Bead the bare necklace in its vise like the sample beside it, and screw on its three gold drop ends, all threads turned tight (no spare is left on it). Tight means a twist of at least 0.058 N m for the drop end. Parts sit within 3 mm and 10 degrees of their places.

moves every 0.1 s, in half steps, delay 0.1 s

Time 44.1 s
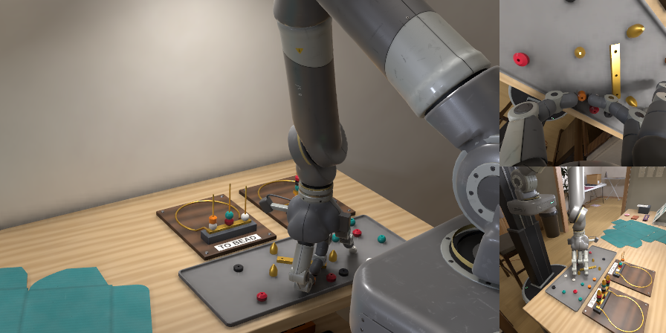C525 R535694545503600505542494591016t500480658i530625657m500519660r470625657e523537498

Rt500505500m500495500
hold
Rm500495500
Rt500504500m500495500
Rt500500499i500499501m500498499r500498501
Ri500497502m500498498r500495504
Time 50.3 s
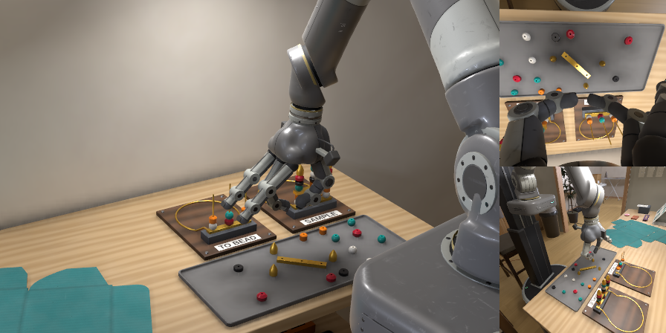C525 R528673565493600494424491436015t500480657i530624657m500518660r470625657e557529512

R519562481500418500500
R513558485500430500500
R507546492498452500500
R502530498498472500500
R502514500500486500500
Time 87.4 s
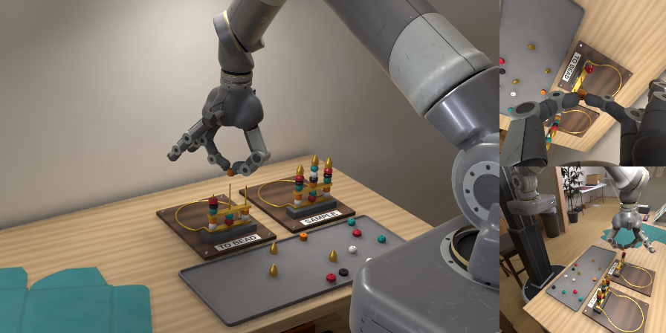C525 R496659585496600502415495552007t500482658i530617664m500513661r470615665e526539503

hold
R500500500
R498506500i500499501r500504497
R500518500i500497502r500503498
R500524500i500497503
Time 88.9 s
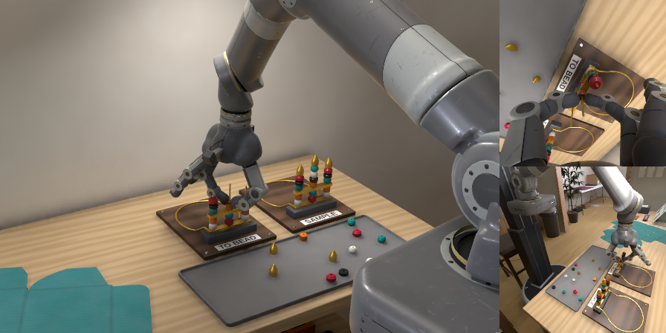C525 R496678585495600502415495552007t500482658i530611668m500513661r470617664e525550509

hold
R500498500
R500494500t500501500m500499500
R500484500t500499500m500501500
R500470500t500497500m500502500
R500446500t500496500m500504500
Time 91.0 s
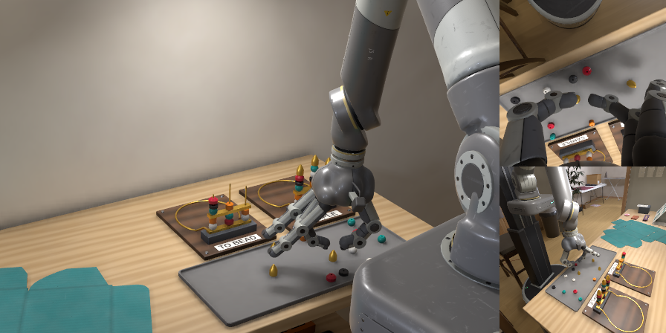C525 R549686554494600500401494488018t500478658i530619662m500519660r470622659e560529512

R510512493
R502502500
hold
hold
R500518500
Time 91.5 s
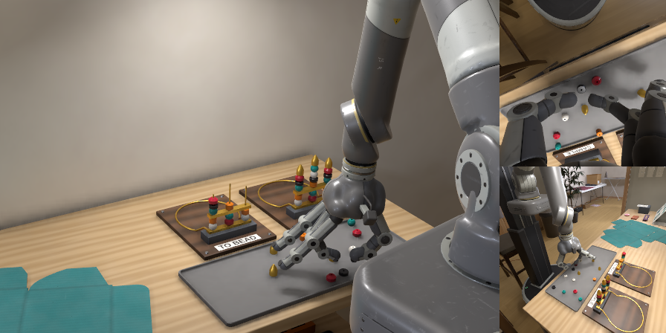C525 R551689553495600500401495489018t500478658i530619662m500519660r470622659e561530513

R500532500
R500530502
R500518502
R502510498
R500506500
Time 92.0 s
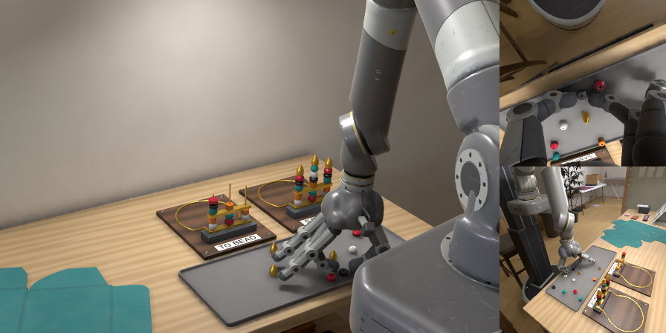C525 R551695553495600499401495489018t500478658i530619662m500519660r470622659e561534517

hold
R500500500
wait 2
Rt500504500m500496500r500503497
Rt500505500m500495500
Rt500505500
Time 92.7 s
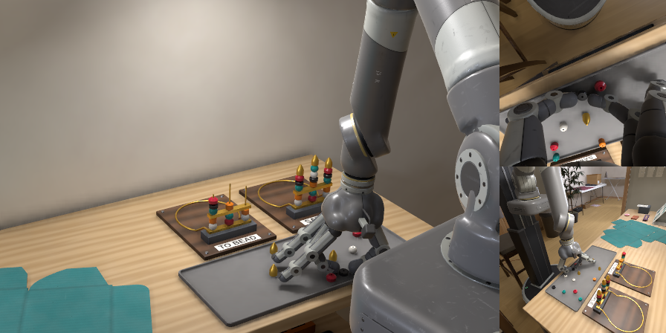C525 R551695553495600500401495489012t500481658i530619662m500516660r470622660e561535517

Rt500504500m500495500r500503497
Rt500499499m500498499
Rt500499499i500504497r500501499
Ri500502498r500500499
Rt500502499i500501499m500497499r500500499
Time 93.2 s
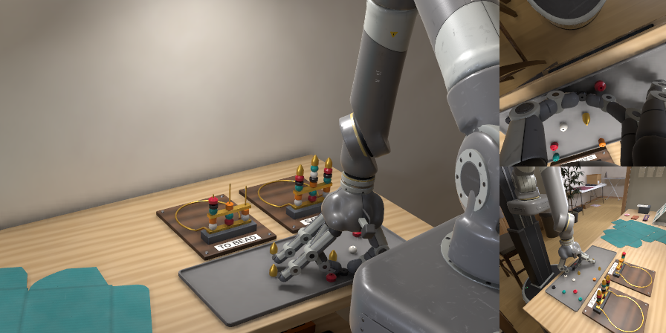C525 R551695553495600500401495489010t500481658i530621661m500515660r470619662e561535517

R500498500i500499501r500501499
R498488500i500496503
R494476502i500497502e487484485
R477462513i500499501
R455452525i500498501r500503497
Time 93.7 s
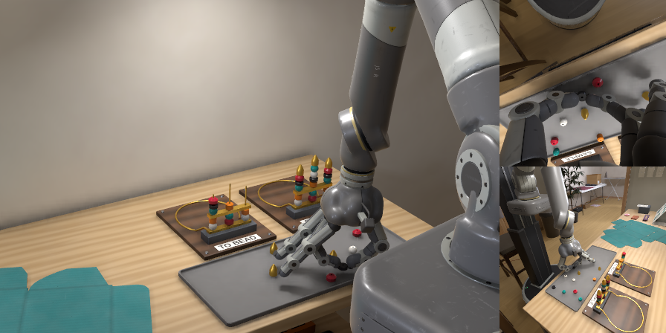C525 R549690555494600500401494489010t500481658i530618663m500515660r470616664e558531514

R436442536
R423436545i500499500
R415434549i500501500
R413438550500504500500
R411440550500520500500
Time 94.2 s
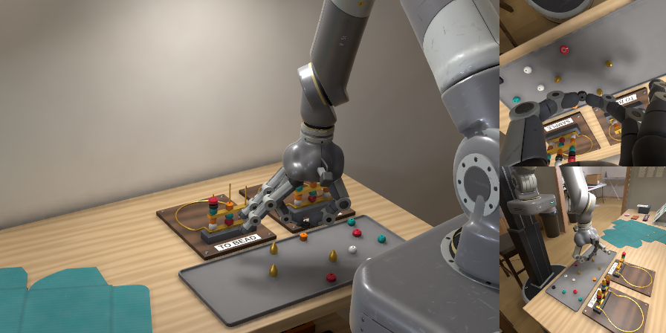C525 R528673567495600500401495490010t500481658i530617663m500515660r470614666e547527506

R411442552500540500500i500502498
R409446552500556500500
R409454552500562500500
R415466547500556500500
R426480541500546500500
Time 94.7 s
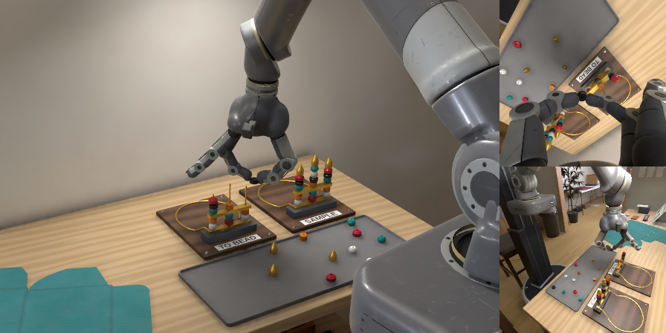C525 R503659581496600502408495538010t500481658i530615665m500515660r470614666e532534503

R454498527500530502500e464536500
R477512513502514502500e478524501
R492512504
R500504502
R504502500500500500500
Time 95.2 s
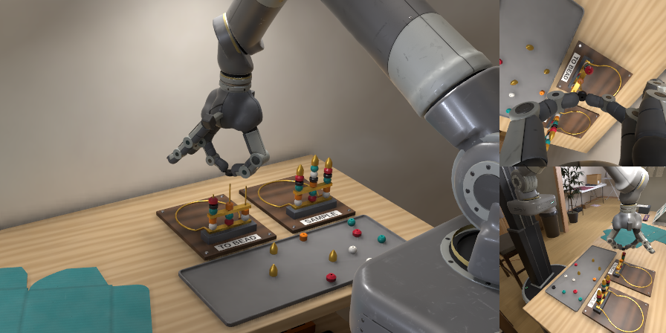C525 R496660585496600503414495552010t500481658i530615665m500515660r470614666e526540503

R502500500
hold
R500502500m500497498
R500512500i500503497m500496498r500505496
R500524500i500503498r500504497
R502526500i500503498
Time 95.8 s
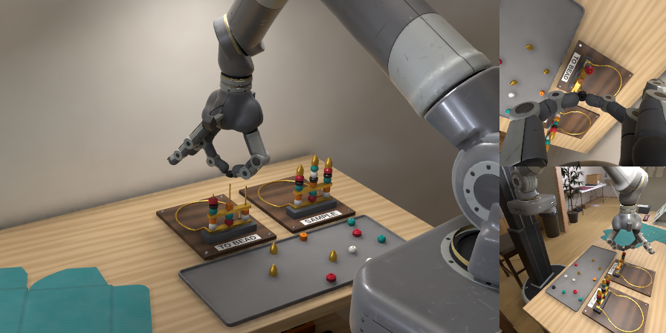C525 R496662585496600503415495552010t500481658i530614666m500515660r470614666e526541504

R500522500
R500524498
R500532498
R500540500
R500542502
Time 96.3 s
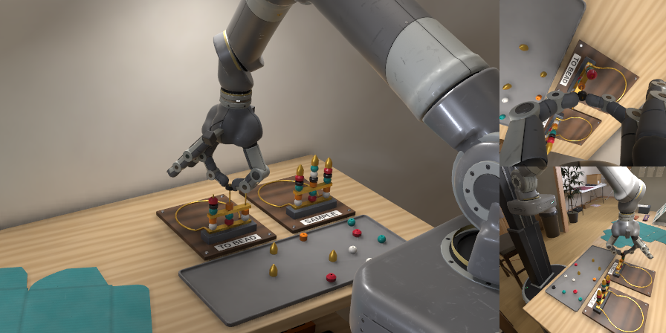C525 R496670585496600503415495552010t500481658i530617664m500515660r470616664e525546506

R502530500
R500514500
Ri500499500r500500499
hold
Ri500498501
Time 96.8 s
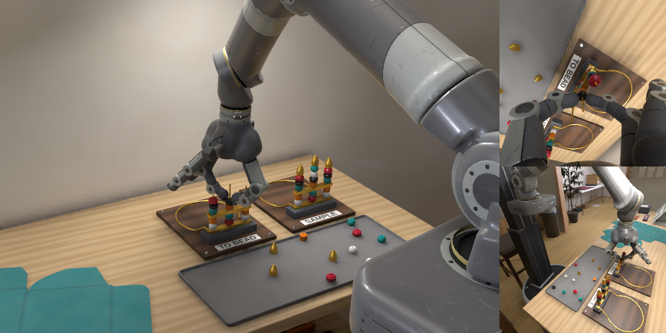C525 R496676585496600503415495552010t500481658i530616664m500515660r470614666e524548508

Ri500495504
hold
hold
Ri500499500m500497498r500505497
R500496500t500501500i500501499m500499500r500502499
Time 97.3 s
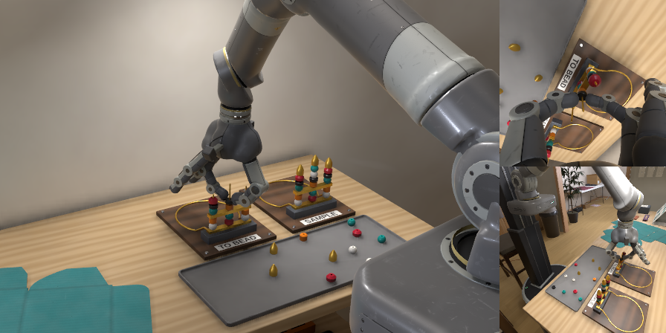C525 R496676585496600503415495552010t500481658i530611668m500515660r470611668e524548508

R500486500t500499500i500502498m500501500r500499500
R502470500t500498500i500502499m500502500
R502448500t500496500m500504500r500497502
R504434500t500498500i500506496r500507495
R520444495500490500500i500508494r500510492
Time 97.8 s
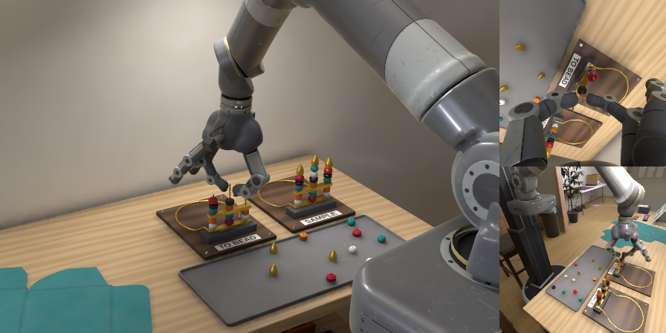C525 R496667585496600503415495552015t500479658i530614666m500517660r470611668e526542505

R544464491500478500500i500508493r500511491
R577490487498462500500i500506495r500508494
R601512482498448500500i500505496r500505496
R611526479500446500500
R609534479500452500500i500502498r500501499
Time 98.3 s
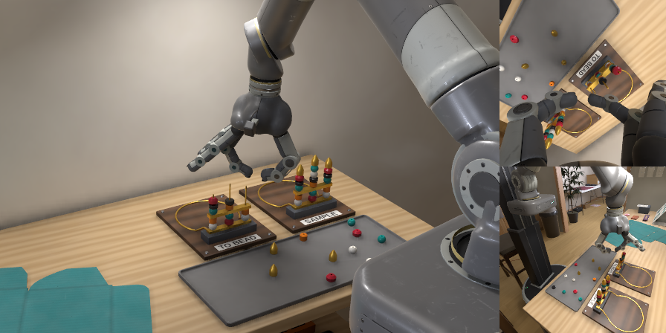C525 R515663581495600501402494520017t500479658i530623658m500519660r470624658e541531506

R609542479500472498500i500501499e551492521
R607550479498490498500e543500521
R605554479e546506525
R601558480e550512529
R585560483500502500500e544520529
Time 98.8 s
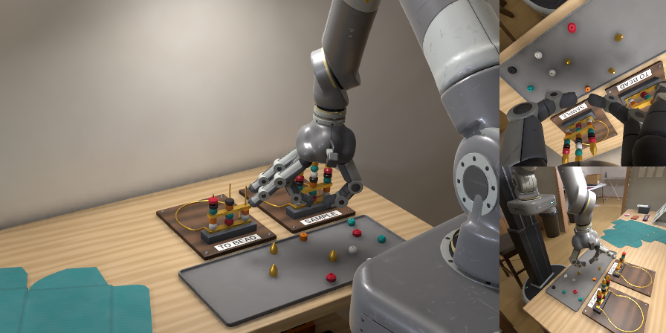C525 R545676575495600500400495502017t500479658i530624657m500519660r470624657e556531513

R567558486
R540546491
R518532495
R506516500
hold
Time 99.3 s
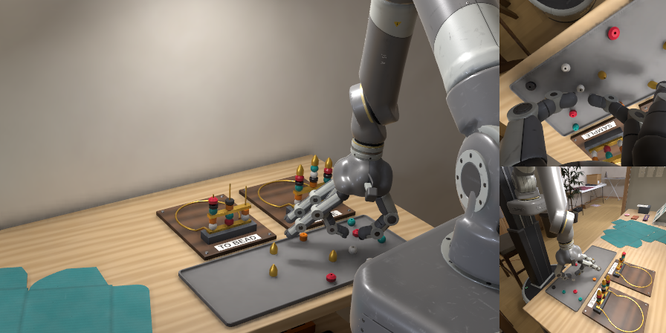C525 R558689572495600500400495502017t500479658i530624657m500519660r470624657e562537519

hold
hold
R498514500
R500528500
R500526500
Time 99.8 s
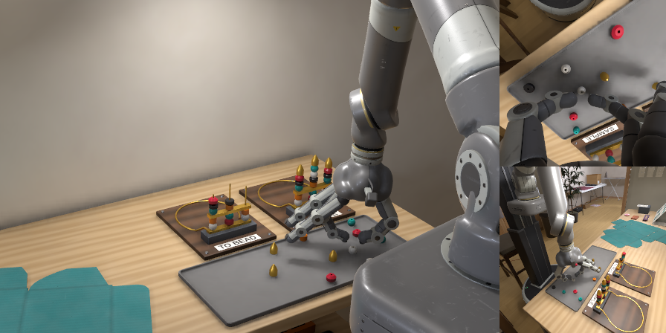C525 R558692573495600500400495503017t500479658i530624657m500519660r470624657e562539520

R500518500
R500510500
R500506500
hold
hold
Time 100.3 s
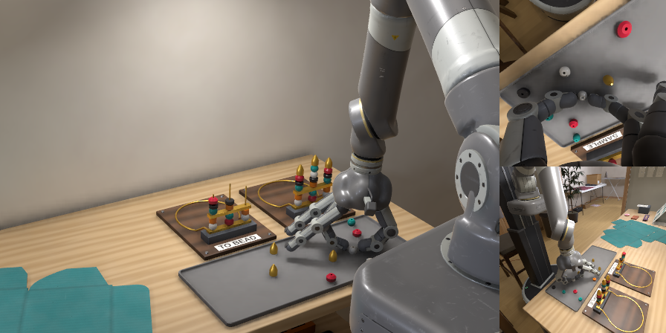C525 R558695573495600500400495503017t500479658i530624657m500519660r470624657e562541522

hold
Rt500505500m500495500
hold
Rt500505500m500495500
Rt500504500m500494500
Rt500499499m500499499
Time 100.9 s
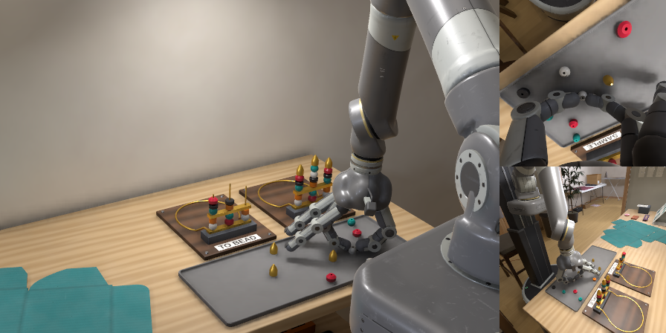C525 R558695573495600500400495503008t500483659i530624657m500514661r470624657e562541522

Rt500500498i500498502m500497498r500498502
Ri500495504m500498498r500495504
Rt500502499i500496504m500497499r500494505
R500492500i500497503r500495504
R500480500i500496503r500496503
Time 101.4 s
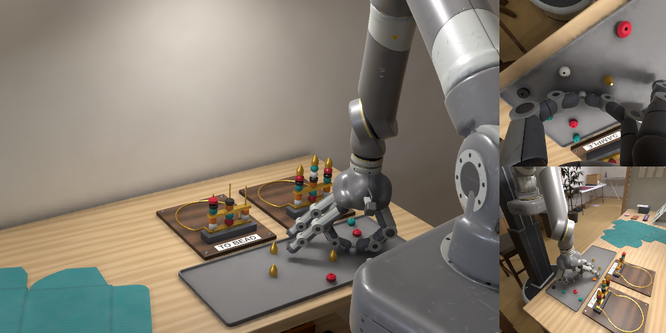C525 R558694573495600500400495503008t500482658i530621661m500513660r470619662e562541521

R492462501i500499501
R478440503
R456424509
R433422512
R413428518
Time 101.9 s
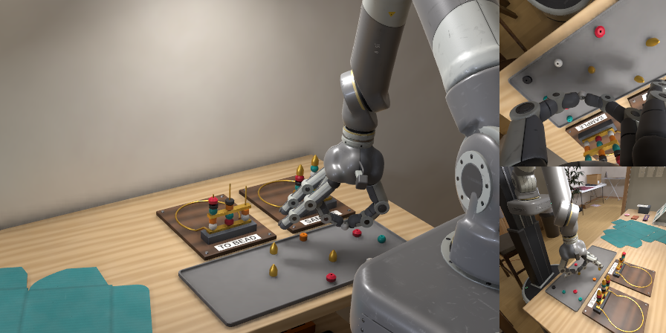C525 R549677575495600500400495503008t500482658i530619662m500513661r470616664e557531513

R401438520e444488469
R397448521500508500500e440498474
R393454521500524500500
R391460521500540500500
R389466521500548500500
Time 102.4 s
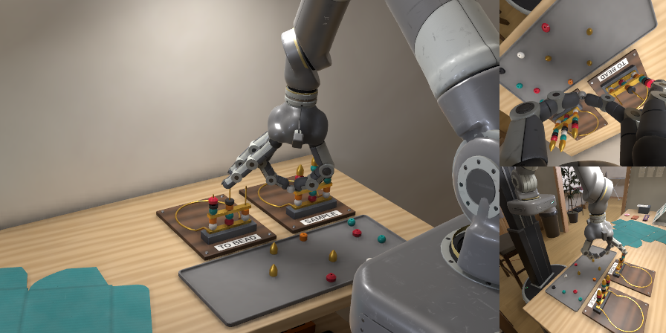C525 R520663580495600501402495520008t500482658i530620662m500513661r470616664e540531506

R395476521500548500500
R407484520500540500500
R429494515500528500500
R454502509500516502500
R478506503502508502500
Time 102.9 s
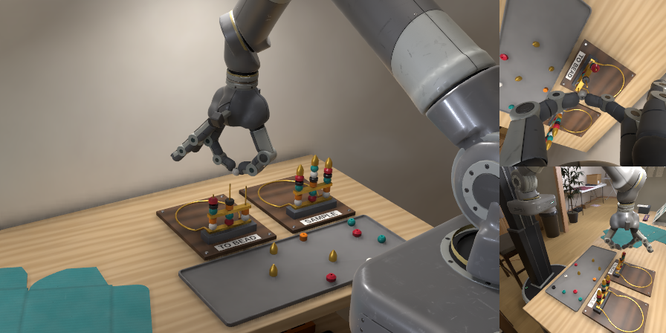C525 R497659585496600502414496551008t500482658i530620662m500513661r470616664e527539503

hold
hold
hold
R500510502t500503499m500496498r500499501
R500522502i500498502m500495497r500495504
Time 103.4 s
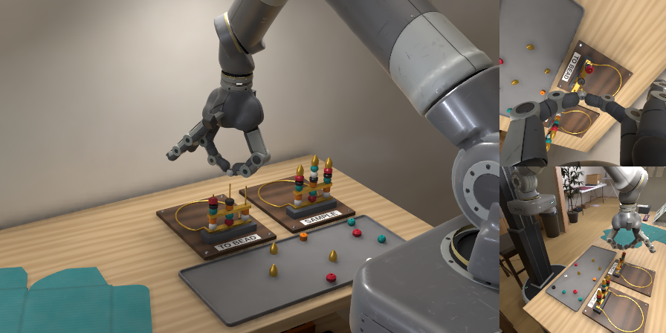C525 R496660585496600503415495552008t500482658i530620662m500513661r470616664e527540504

R500524500i500496503r500492505
R500522500t500504498i500495504r500493505
R500522500i500496503r500494504
R500524500i500496503r500494503
R500530500
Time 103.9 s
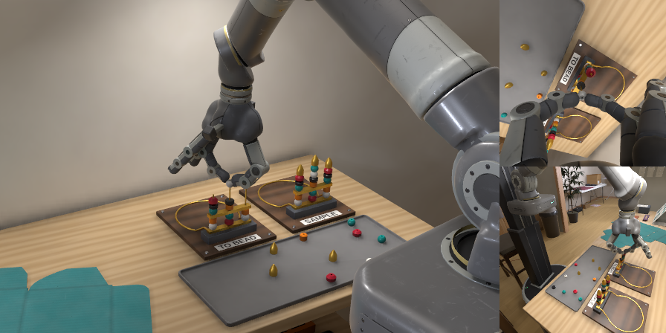C525 R496667585496600503415495552008t500482658i530613666m500513660r470606671e526543506

R502534500
R500524500
R500512500
hold
R500502500
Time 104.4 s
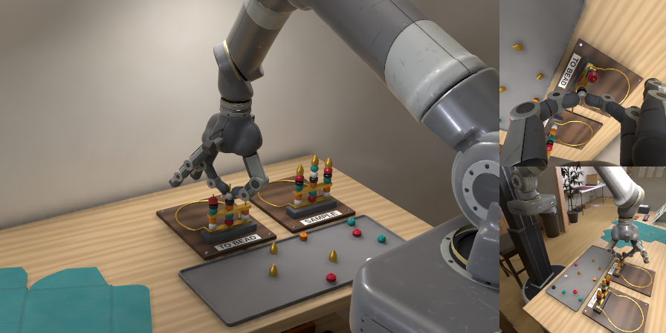C525 R496673585496600503415495552008t500482658i530612667m500513660r470603672e525546507

R500500500
hold
Rt500503498i500499501m500496498r500499501
Rt500501499i500499500m500499499r500500501
R500496500t500499500i500500499m500501500r500500499
R500486500t500497500i500501499m500502500r500500499
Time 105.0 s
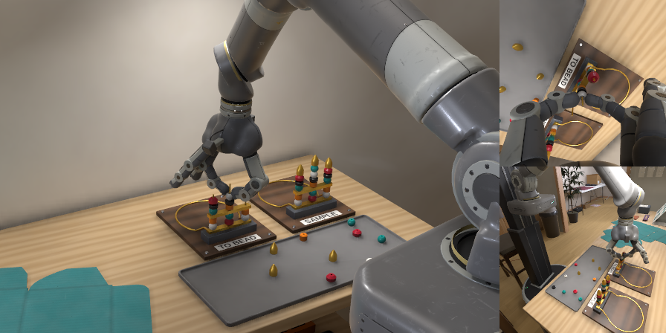C525 R496673585496600503415495552008t500482658i530610668m500514660r470603672e525546507

R500474500t500496500m500504500
R502458500500502500500i500506496m500505500r500509495e499480486
R506444500498508500500i500509493r500515491
R528444498500524500500i500509493r500512492
R558456498500542500500i500507494r500510493
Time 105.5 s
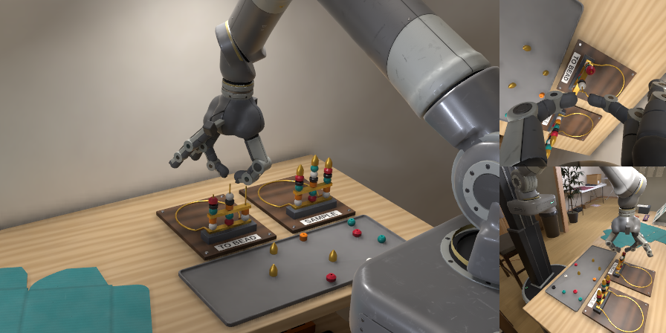C525 R499661585496600504420494559017t500479658i530620661m500519660r470615664e526539503

R586470501498564500500r500508494
R602482500498582500500i500502498r500506495
R608494499500588500500i500504496r500504497
R610502499500584498500e502494494
R610510499498566498500e504500504
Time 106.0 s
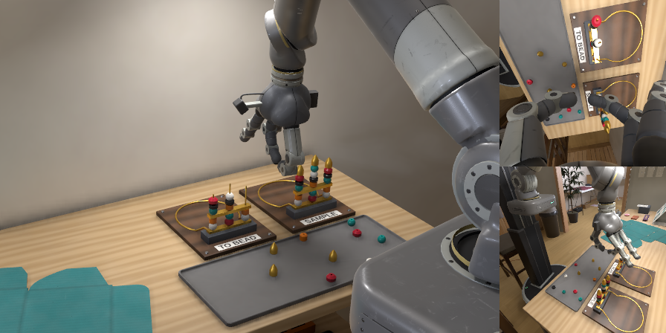C525 R527656585499600506481494598017t500478658i530622660m500519660r470625657e530532499

R608516499498546500500
R610524499500526500500
R608532499
R602542500
R596552500
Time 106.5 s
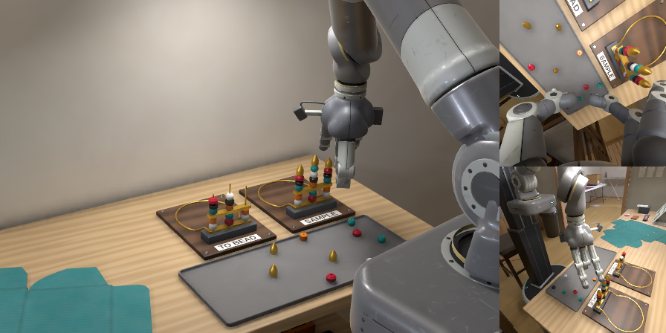C525 R556664585500600505504495600017t500478658i530622660m500519660r470625657e539533507

R586566499
R574576499
R550578499
R528572500
R512552499
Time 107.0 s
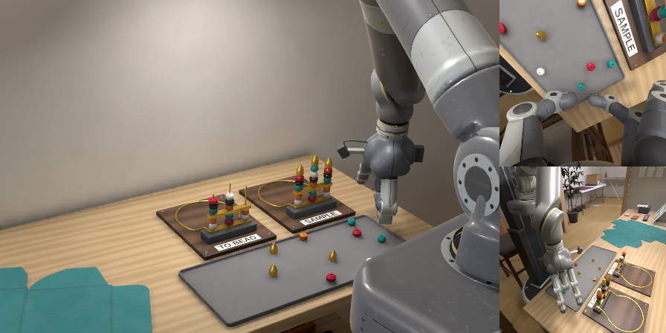C525 R574684584500600505504495600017t500478658i530622660m500519660r470625657e549543519

R504532500
R502512500
hold
hold
hold
R498514500
